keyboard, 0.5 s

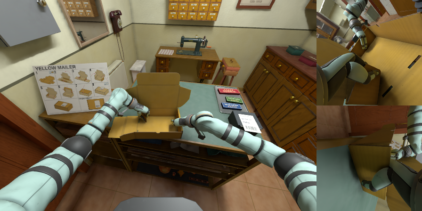R 117 543 413, 7 77 64, -100 5 5, 9, tips 14 28 103, 18 49 103, 3 50 103. L -73 535 440, 14 99 6, -99 14 7, 0, tips 26 -31 102, 17 -35 103, 4 -27 98. Base. Head 0 40. Camera 566, 0 70 72, 100 0 0

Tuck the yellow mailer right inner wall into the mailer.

R> d1 r6 k3 x1 thumb 2 0 -2 index 0 4 0 middle 0 3 0
